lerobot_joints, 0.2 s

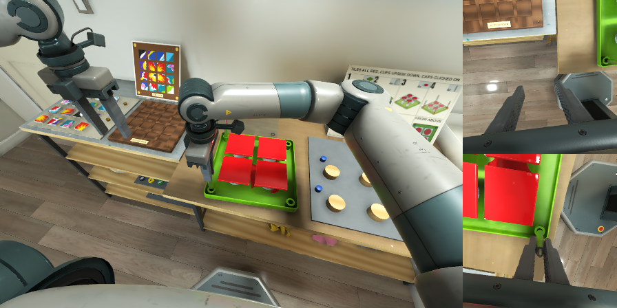R joints 86 -2 -86 107 -92 95 19, 422 136 124, 0 0 -100, -100 0 0, 15. L joints 138 71 -122 127 109 -92 52, 431 389 257, 0 0 -100, 0 -100 0, 60. Torso joints 666. Base. Camera 131 16 587, 63 11 -76, 17 -99 0
{"right_j1.pos": 86.2, "right_j2.pos": -1.7, "right_j3.pos": -85.7, "right_j4.pos": 107.5, "right_j5.pos": -92.4, "right_j6.pos": 95.3, "right_j7.pos": 19.1, "right_grip.pos": 11, "left_j1.pos": 137.5, "left_j2.pos": 70.6, "left_j3.pos": -121.9, "left_j4.pos": 126.8, "left_j5.pos": 109.5, "left_j6.pos": -92.1, "left_j7.pos": 52.2, "left_grip.pos": 47, "t1.pos": 665.6, "forward.pos": 0.0, "left.pos": 0.0, "turn_left.pos": 0.0}

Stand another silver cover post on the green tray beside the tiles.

{"right_j1.pos": 84.9, "right_j2.pos": -1.5, "right_j3.pos": -87.0, "right_j4.pos": 107.6, "right_j5.pos": -94.2, "right_j6.pos": 94.4, "right_j7.pos": 19.0, "right_grip.pos": 5, "left_j1.pos": 137.6, "left_j2.pos": 70.6, "left_j3.pos": -121.9, "left_j4.pos": 126.9, "left_j5.pos": 109.5, "left_j6.pos": -92.2, "left_j7.pos": 52.2, "left_grip.pos": 47, "t1.pos": 665.7, "forward.pos": 0.0, "left.pos": 0.0, "turn_left.pos": 0.0}
